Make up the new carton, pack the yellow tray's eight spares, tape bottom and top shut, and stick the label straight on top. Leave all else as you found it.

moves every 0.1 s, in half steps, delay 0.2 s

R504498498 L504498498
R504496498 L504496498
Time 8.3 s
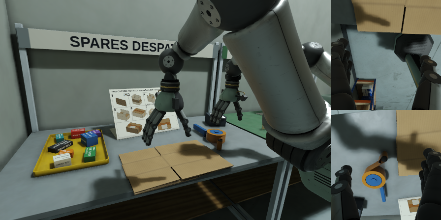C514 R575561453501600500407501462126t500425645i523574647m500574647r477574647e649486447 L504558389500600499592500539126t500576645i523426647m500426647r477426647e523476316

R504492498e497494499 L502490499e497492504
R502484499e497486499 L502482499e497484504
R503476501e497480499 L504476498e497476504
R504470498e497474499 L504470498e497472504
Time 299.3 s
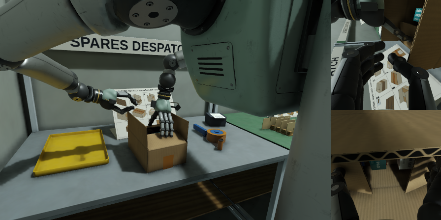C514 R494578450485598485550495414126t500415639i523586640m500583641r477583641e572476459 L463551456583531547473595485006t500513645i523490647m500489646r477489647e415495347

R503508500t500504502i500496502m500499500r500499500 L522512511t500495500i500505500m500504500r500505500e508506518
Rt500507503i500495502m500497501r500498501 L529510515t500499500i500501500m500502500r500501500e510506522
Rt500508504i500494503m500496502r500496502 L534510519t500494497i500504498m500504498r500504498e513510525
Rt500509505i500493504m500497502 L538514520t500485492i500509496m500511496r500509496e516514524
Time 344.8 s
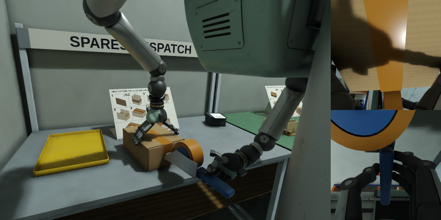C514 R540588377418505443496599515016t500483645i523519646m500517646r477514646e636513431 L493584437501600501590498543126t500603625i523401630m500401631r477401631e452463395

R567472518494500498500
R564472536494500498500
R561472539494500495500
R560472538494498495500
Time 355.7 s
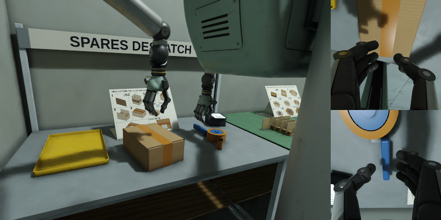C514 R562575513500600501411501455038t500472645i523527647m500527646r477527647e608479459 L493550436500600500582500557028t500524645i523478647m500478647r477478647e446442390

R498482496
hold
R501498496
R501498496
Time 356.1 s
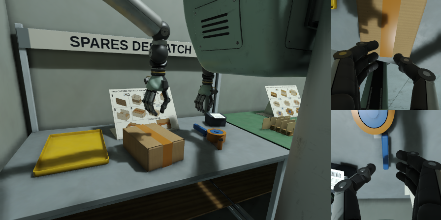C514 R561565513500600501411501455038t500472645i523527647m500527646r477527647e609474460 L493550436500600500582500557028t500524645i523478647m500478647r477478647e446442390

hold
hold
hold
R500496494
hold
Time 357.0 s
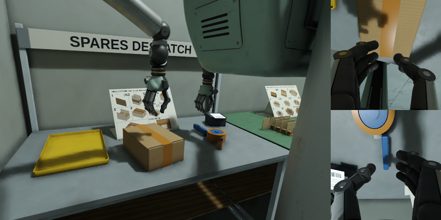C514 R562565513500600501412501453037t500472645i523527647m500527646r477527647e610474460 L493550436500600500582500557028t500524645i523478647m500478647r477478647e446442390

R588484526541422493500t500505500i500495500m500496500r500495500e620480468
R591484526543420487500t500504499i500498499m500498499r500498499
R587484530544424480500t500510497i500495499m500495499r500495499
R585488530545426475500t500502500i500499500m500499500r500499500
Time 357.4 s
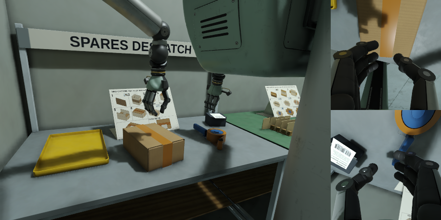C514 R579563520498596528449523417029t500476645i523522647m500523646r477522646e634469454 L494550436500600500582500557028t500524645i523478647m500478647r477478647e446442390

R572498530545430470500t500506499i500497500m500497500r500497500
R562510529546438468500t500496502i500501501m500500501r500501501
R540530527547464482500t500497501
R524552524545488497500t500496501m500501500
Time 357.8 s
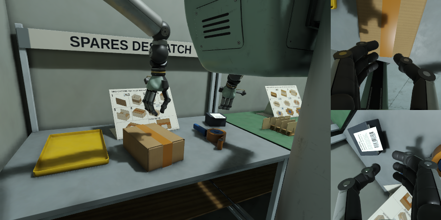C514 R595563527495583556503556417021t500481644i523520646m500520646r477520646e652468443 L493550436500600500582500557028t500524645i523478647m500478647r477478647e446442390

R509568523544498504500
R500570521543500505500
R498544509529500504500
R497512500
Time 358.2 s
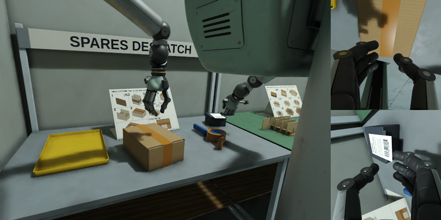C514 R599576534491561579507579439026t500478645i523521647m500521646r477521647e651477442 L493550436500600500582500557028t500524645i523478647m500478647r477478647e446442390

R497500497504500501500
R498498496
hold
hold
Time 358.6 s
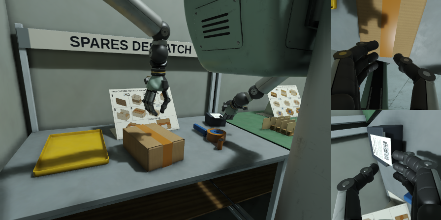C514 R599577534491557582507582443026t500478645i523521647m500521646r477521647e649480442 L493550436500600500582500557028t500524645i523478647m500478647r477478647e446442390

hold
R498498499
R498498499
hold
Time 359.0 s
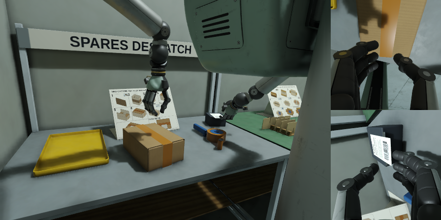C514 R598578534491557582507582443026t500478645i523521647m500521646r477521647e649480442 L493550436500600500582500557028t500524645i523478647m500478647r477478647e446442390

hold
R496536520517502502500
R493570539534502503500e412592522
R488556535527500502500
R490516531
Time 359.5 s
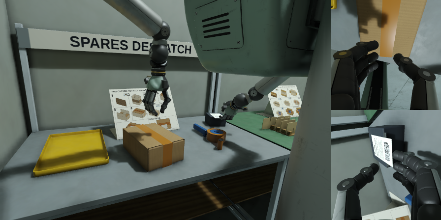C514 R598583538491550586505587450026t500478645i523521647m500521646r477521647e640489445 L493550436500600500582500557028t500524645i523478647m500478647r477478647e446442390

R496500526504500501500
R497498521t500502500i500498500m500499500r500498500
R500498513t500505500i500494500m500496500r500494500
Rt500505500
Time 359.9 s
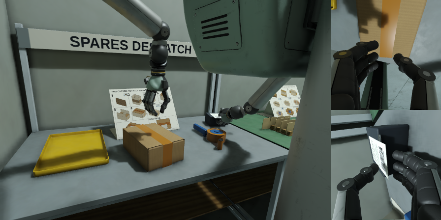C514 R597588545490542590505591458026t500478645i523521647m500521646r477521647e634495446 L493550436500600500582500557028t500524645i523478647m500478647r477478647e446442390

R498498499t500505500i500494500m500495500r500494500
Rt500505500i500494500m500495500r500494500
Rt500505500i500494500m500495500r500494500
Rt500505500i500494500m500495500r500494500
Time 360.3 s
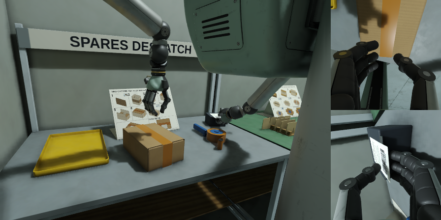C514 R597588547490542590504591459017t500483645i523515647m500517646r477515647e633495446 L493550436500600500582500557028t500524645i523478647m500478647r477478647e446442390

Rt500505500i500494500m500495500r500494500
R500496497t500505500i500494499m500495500r500494499
Rt500505500m500495500
Rt500505500m500495500r500497500
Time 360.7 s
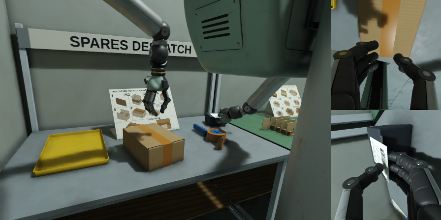C514 R597588547490542590504591459006t500488645i523508647m500511647r477508647e633495446 L493550436500600500582500557028t500524645i523478647m500478647r477478647e446442390

Rt500504500m500495500
Rt500503498i500498499m500499499r500499499
Rt500504498m500498499r500499499
Rt500505497i500496499m500497498r500497499
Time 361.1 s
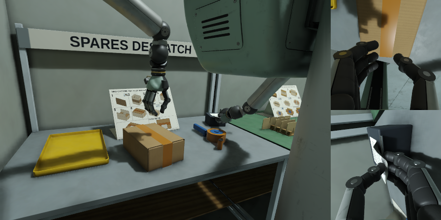C514 R597588547490542590504591459000t500491646i523505646m500508647r477504647e633495446 L493550436500600500582500557028t500524645i523478647m500478647r477478647e446442390

Ri500497500m500496499
Rt500504499
Rt500503499i500499500
R501496496
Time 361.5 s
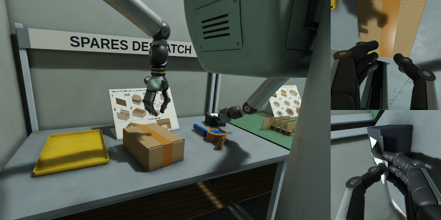C514 R597588547490542590504591459000t500492644i523503646m500508647r477502646e633495446 L493550436500600500582500557028t500524645i523478647m500478647r477478647e446442390

Rr500501500
hold
hold
R501478496496500499500
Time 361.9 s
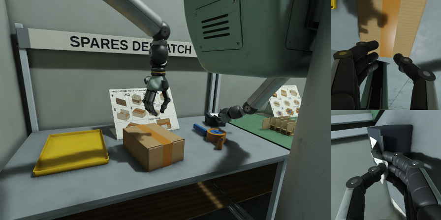C514 R597588547490542590504591459000t500492645i523503647m500508647r477502646e633495446 L493550436500600500582500557028t500524645i523478647m500478647r477478647e446442390

R500456494493500499500
R501436490490500499500
R500422487489500498500
R499412486489500498500
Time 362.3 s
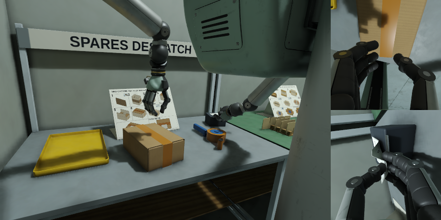C514 R597583546491545589505589455000t500492645i523503646m500508647r477502646e640487446 L493550436500600500582500557028t500524645i523478647m500478647r477478647e446442390

R497410485487500500500i500499499m500496498r500499500
R499408486487500500500
R499416489489500498500
R499448492493500499500
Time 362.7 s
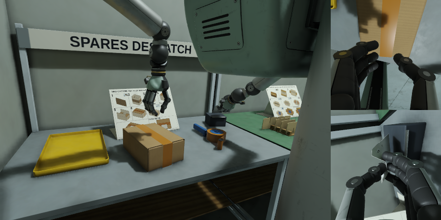C514 R597564543491553584505585447000t500492645i523503646m500508647r477502646e651474442 L493550436500600500582500557028t500524645i523478647m500478647r477478647e446442390

R500480497t500503499
hold
R498498499
hold
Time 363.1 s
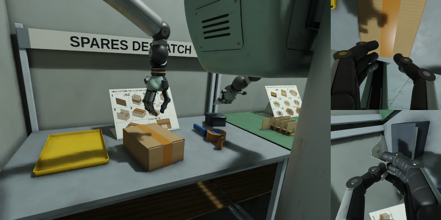C514 R597556542492557582506582443000t500493645i523502646m500508647r477502646e654471441 L493550436500600500582500557028t500524645i523478647m500478647r477478647e446442390

hold
R465496464500494500500e496494505 L490498499
R431498433498490499500 L479496506
R416498423498490499500m500495497 L474496506
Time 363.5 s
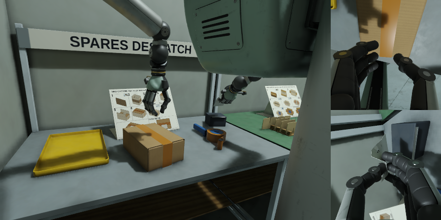C514 R597556542491557582506582443000t500493645i523502646m500508647r477502646e654471441 L493550436500600500582500557028t500524645i523478647m500478647r477478647e445442390

R415500421498488499500 L474498506e497496497
R417500421498488499500 L475498508e498496499
R419502422497488500500 L478498507e498498499
R419502422497488500500 L478498507
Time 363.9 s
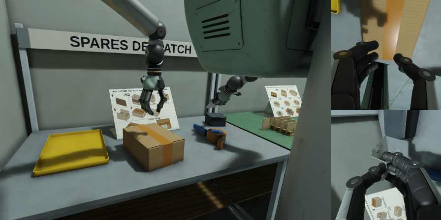C514 R578556525485558580512581443000t500493645i523502646m500508647r477502646e652471442 L488550438500600500582500557028t500524645i523478647m500478647r477478647e444441389

R419500422498490499500 L478498507
R416498423498488499500 L476498506
R416500423498488499500 L475498508
R419500425500488500500e455518525 L475496508
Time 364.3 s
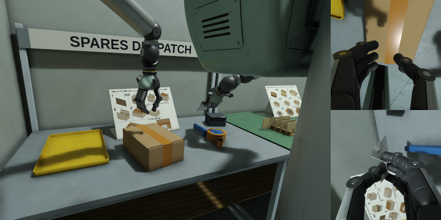C514 R560557508478560577517580443000t500493645i523502646m500508646r477502646e647475445 L483550440500600500582500557028t500524645i523478647m500478647r477478647e443441388

R419500425500488500500e448518527 L478496507500502500500
R420500424497490500500e445522524 L478496507
R419502420497488500500e439528522 L476498506
R419500422500488500500 L476498506
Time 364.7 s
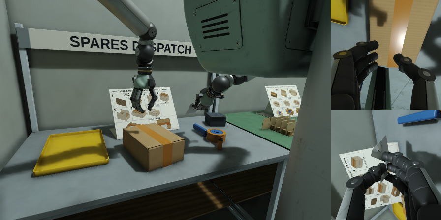C514 R542557492472560574523580444000t500493645i523502646m500508646r477502646e637479451 L478550443500600500582500557028t500524645i523478647m500478647r477478647e442441387

R417500421500488500500 L476498506
R417502421500488500500 L476496506
R419502422500488500500 L476498506
R419502422500488500500 L477498509
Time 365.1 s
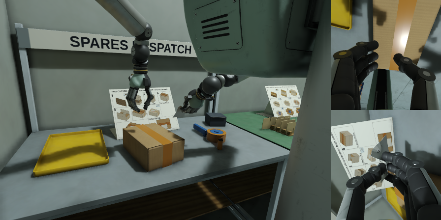C514 R524557476465561571527579445000t500493645i523502646m500508646r477502646e622485455 L473550445500600500582500557028t500524645i523478647m500478647r477478647e441441386

R420502424500488500500 L478498507
R425502428500490500500 L484500510
R434506433498490499500 L495504515
R456516447497492500500 L517516523
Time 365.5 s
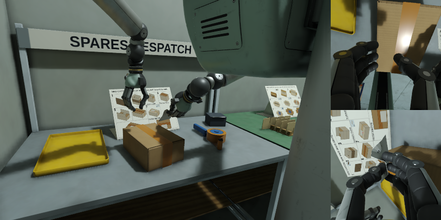C514 R506558459459561568532579448000t500493645i523502646m500508646r477502646e605493455 L468550447500600500582500557028t500524645i523478647m500478647r477478647e441441386

R479528463496496499500 L536526531
R497534476494498498500 L555534540
R507540482494500498500 L567538545
R512540486495500496500 L573542547
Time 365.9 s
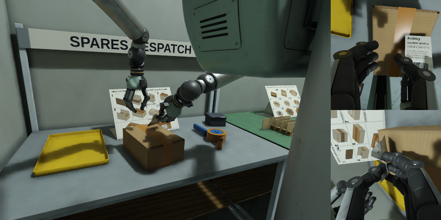C514 R497563449457563564536577448000t500493645i523502646m500508646r477502646e598498453 L472554453500600500582500557028t500524645i523478647m500478647r477478647e449446393

R510538485495500496500 L567538545
R506524490 L540522524
L515506505503502500500
hold
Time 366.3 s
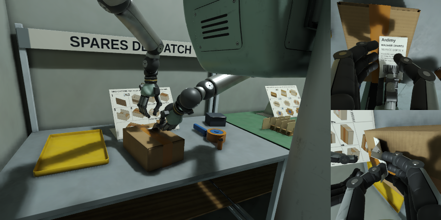C514 R500571446459567562537575445000t500493645i523502646m500508646r477502646e596500452 L487563463500600499582500557028t500524645i523478647m500478647r477478647e464454401

hold
hold
hold
L501498498
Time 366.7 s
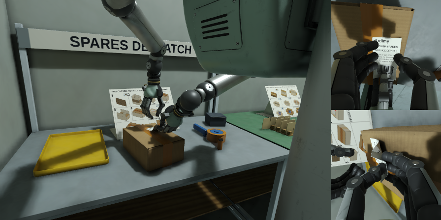C514 R500572446459567562537575445000t500493645i523502646m500508646r477502646e596500452 L487563463500600500583500556028t500524645i523478647m500478647r477478647e463454401

R503500500 L501498498
R501500498
L501498496
hold
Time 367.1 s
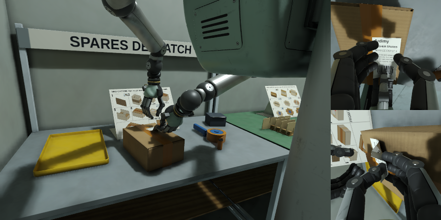C514 R500572447459567562537575445000t500493645i523502646m500508646r477502646e596500452 L488563464500600500583500556028t500524645i523478647m500478647r477478647e464454401

hold
L505540491
L507578485
L509566484
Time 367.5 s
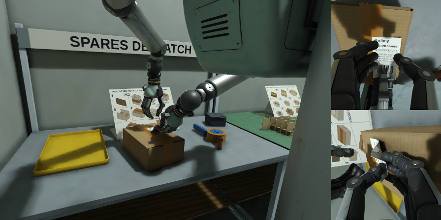C514 R500572446459567562537575445000t500493645i523502646m500508646r477502646e596500452 L488566463500600500583500556028t500524645i523478647m500478647r477478647e464457401

L506530487
L506516487
L505514488
L502508491
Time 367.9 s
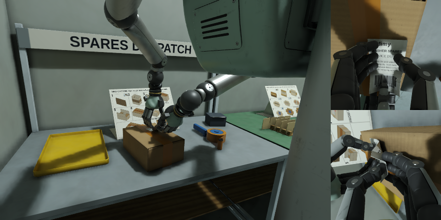C514 R500572447459567562537575445000t500493645i523502646m500508646r477502646e596500452 L490576461500600500583500556028t500524645i523478647m500478647r477479646e465463401

Lr500498501
hold
Lr500497501
hold
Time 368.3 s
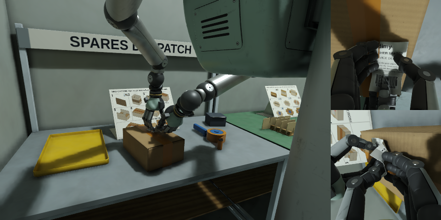C514 R500572446459567562537575445000t500493645i523502646m500509647r477502646e596500452 L490577460500600500583500556028t500524645i523478647m500478647r477480646e465464401

L501506496r500496502
L501508496
Lr500496502
hold
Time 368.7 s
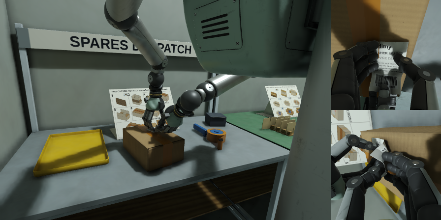C514 R500572447459567562537575445000t500493645i523502646m500509647r477502646e596500452 L490577460500600500583500556028t500523645i523478647m500478647r477479646e465464401

L498508496r500496502
Lr500495502
Rt500502499i500499500m500495498 Lt500501500
Rt500501500m500498500
Rt500499500i500501500m500501500 Lr500494503
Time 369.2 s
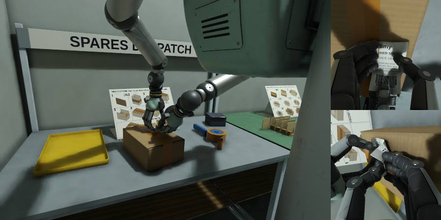C514 R500572447459567562537575445000t500492645i523502646m500509647r477502646e596500452 L490577460501600500583500556027t500523645i523478647m500478647r477479646e465464401

Rr500501500
Rt500499500i500501500m500500499r500502500
Rt500498500i500501500m500500499
Rt500496500i500503500m500501499r500504500 Lr500494502
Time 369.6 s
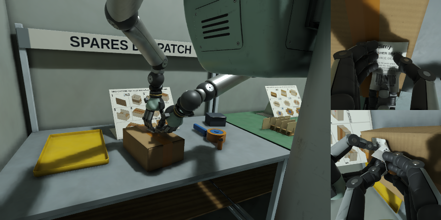C514 R500572447459567562537575445003t500492645i523504646m500512648r477502646e596500452 L491578460501600500583499556027t500523644i523478647m500478647r477479647e465464401

Rt500493500i500509499m500505498r500509500 Lt500502501
Rt500490500i500514500m500508498r500513501
Rt500489500i500518499m500511497r500515501 Lr500494502
Rt500489500i500519500m500512498r500513501 Lr500494502
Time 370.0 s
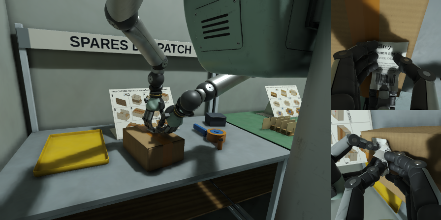C514 R500572447459567562537575445012t500487645i523509646m500517647r477508646e596500452 L491578460501600500583499556027t500523644i523478647m500478647r477479647e465464401

Ri500515499m500510498
Ri500503501
Rt500498500i500496501
Ri500494501m500500499
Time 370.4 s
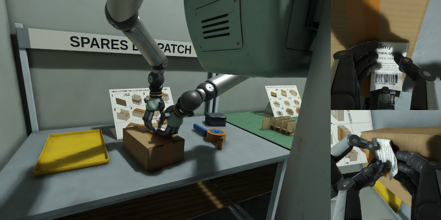C514 R500572447459566562537575445036t500477645i523529645m500530646r477522647e596499452 L491578460500600500583500556028t500524645i523478647m500478647r477478647e465464401

R501498493i500495500m500498500 Lr500493501
R502498491i500497500m500495502
R503498490i500497500m500494502 Lt500499500
R505496488i500497499m500494501
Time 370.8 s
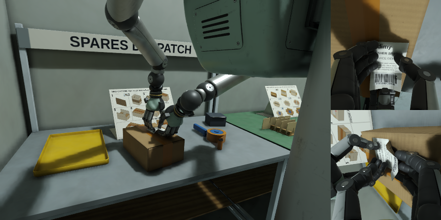C514 R500572447458566562537575445037t500475645i523525647m500530645r477523647e596499452 L491578460500600500583500556028t500524645i523478647m500478647r477478647e465464401

R503496487m500495500
R503496487i500497498m500496500 Lr500495502
R505496488
R506496487
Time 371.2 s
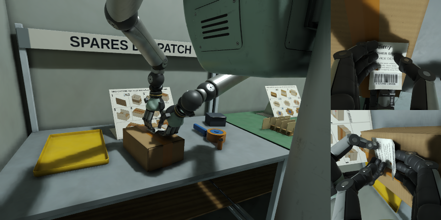C514 R501572446458566562537575445032t500475645i523524648m500525647r477523647e596498453 L491578460501600500583499556028t500524645i523478647m500478647r477477646e465464401

R506496487i500497498m500498500 Lm500499500r500496502
R505496488m500497499
R505496488m500499499
R506496487i500500499 Lr500496502
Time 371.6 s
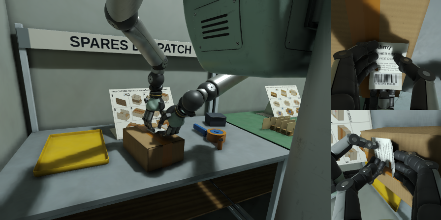C514 R501571445458566562537575445031t500475645i523523647m500524647r477523647e596498453 L491578460500600500583500556028t500524645i523478647m500478646r477477647e465464401

R509496487i500501501 Lr500496502
R510494485i500502501
R510492482 Lr500496502
R510494482 Lm500501500
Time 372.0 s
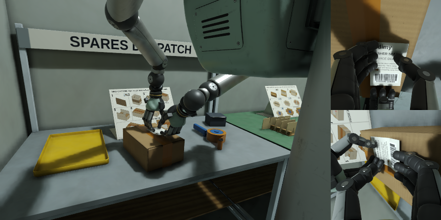C514 R503570442458567562537575445030t500475645i523522646m500523646r477523647e596498453 L490578460500600500583500556028t500523645i523478647m500477647r477477647e466464401

R505496488
R501498496 Lr500497501
hold
hold
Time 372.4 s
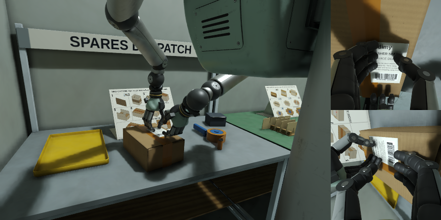C514 R505569439459567562537575445030t500475645i523523647m500523646r477523647e596497453 L490578460500600500583500556028t500523645i523478647m500478646r477478647e466464401

hold
hold
hold
R497500497 Lm500499500
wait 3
R493494496493498496500t500504500i500496500m500498501r500496500 L497498500t500501499i500499500
R492490506488500492500t500504499i500498499m500499500r500498499 L493492502
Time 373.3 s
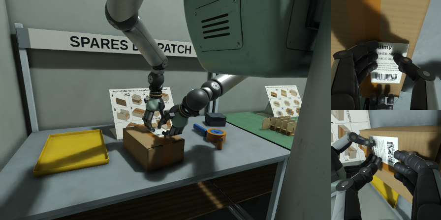C514 R504569439459567562537575445030t500475645i523523647m500523646r477523647e595497453 L490578460500600500583500556028t500523645i523478647m500478646r477477647e466464401

R497488513487500491500t500512496i500494498m500495499r500494498 L492488503r500498501
R501488517487500491500t500502500i500498500m500498500r500498500 L495484503t500500501r500501500
R498488517489500491500t500504499i500499500m500498500r500498500 L493482502t500500501r500502499
R497488519489500491500t500509497i500495499m500495499r500495499 L492482503i500501500r500503499
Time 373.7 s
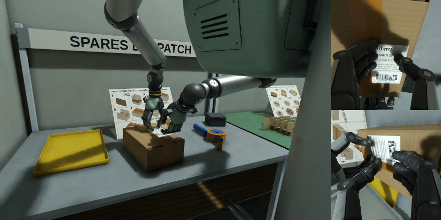C514 R503568441462574555542567438021t500482643i523519645m500520646r477519646e610519436 L489576461500600500583500556029t500524644i523477647m500478646r477475648e465463401

R499490520488502492500t500497501i500500501m500499500r500501500 L490484505
R501492520487502491500i500501501e474560398 L492484503
R499494523491502492500m500502501r500503501e465540425 L474486499
R488498532495502496500e462518467 L437488491
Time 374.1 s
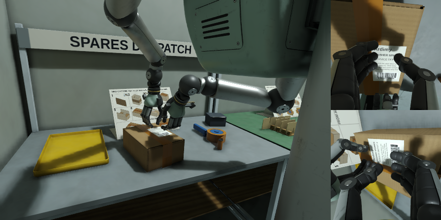C514 R503566445468582547546557432015t500485643i523517646m500517646r477517646e608536412 L488573463500600500583500556029t500524645i523478647m500478646r477478647e465461401

R476498540 L405490482
R469502542 L394494480e440502475
R464508548 L411502481
R454514566 L451514487
